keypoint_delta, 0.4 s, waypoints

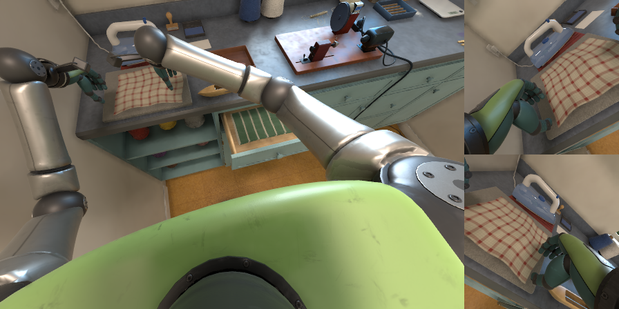R -233 420 476, -2 100 5, -31 -6 95, 46, tips 15 17 124, 21 77 125, 4 77 125, -12 78 122, -27 80 109. L -462 420 414, -1 100 6, 22 6 -97, 46, tips 15 -16 124, 21 -77 125, 4 -78 126, -12 -78 122, -27 -80 109. Camera 1427, 0 92 39, 100 0 0

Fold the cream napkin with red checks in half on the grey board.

R498573501502501496499500505t499500500i500501500m500500500r500500500l500500500 L500573503502501496500500504t500500500i500500500m500500499r500500500l500500500
